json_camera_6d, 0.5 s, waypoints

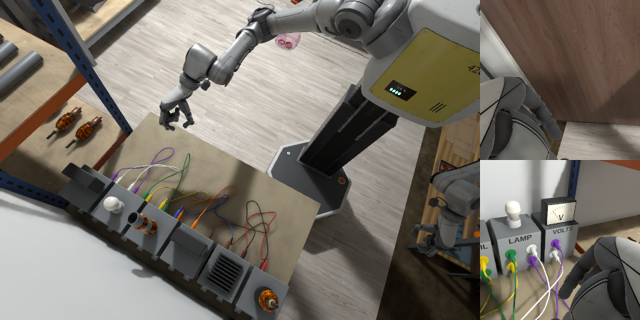R -206 -108 822, 6 77 64, -96 22 -18, 13, tips 16 30 122, 18 72 123, 7 47 80, -11 44 71. L 639 292 882, -28 40 87, -11 -92 38, 13, tips 16 -30 122, 18 -71 124, 7 -47 80, -11 -43 71. Base. Camera 1720, 8 -39 -92
{"right": {"position": [-0.206, -0.108, 0.822], "rotation": [0.277, 0.603, -0.748, -0.959, 0.220, -0.178], "gripper": 0.013, "thumb": [0.016, 0.030, 0.122], "index": [0.018, 0.072, 0.123], "middle": [0.007, 0.047, 0.080], "ring": [-0.011, 0.044, 0.071]}, "left": {"position": [0.639, 0.292, 0.882], "rotation": [-0.953, -0.013, -0.303, -0.108, -0.919, 0.380], "gripper": 0.013, "thumb": [0.016, -0.030, 0.122], "index": [0.018, -0.071, 0.124], "middle": [0.007, -0.047, 0.080], "ring": [-0.011, -0.043, 0.071]}, "base": [0.000, 0.000, 0.000]}

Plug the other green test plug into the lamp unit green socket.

{"done": true}
